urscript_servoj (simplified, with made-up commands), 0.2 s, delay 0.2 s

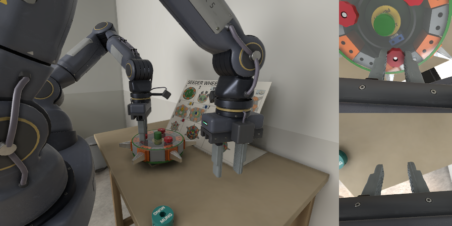R joints -29 31 -48 108 5 46 90, 428 -284 101, 0 0 -100, 96 -28 0, 38. L joints 2 45 47 116 -56 61 -132, 348 20 90, 0 0 -100, -53 -85 0, 26. Torso joints 491. Base. Camera 175 -487 300, 47 85 -24, 87 -49 -2
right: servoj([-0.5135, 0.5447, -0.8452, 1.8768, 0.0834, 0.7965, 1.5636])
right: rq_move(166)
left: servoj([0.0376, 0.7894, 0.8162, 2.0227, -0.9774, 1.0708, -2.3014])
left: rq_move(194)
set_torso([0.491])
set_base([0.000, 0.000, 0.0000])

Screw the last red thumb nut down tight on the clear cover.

right: servoj([-0.5145, 0.5440, -0.8459, 1.8766, 0.0828, 0.7975, 1.5641])
left: servoj([0.0381, 0.7951, 0.8105, 2.0252, -0.9849, 1.0648, -2.3003])
left: rq_move(166)
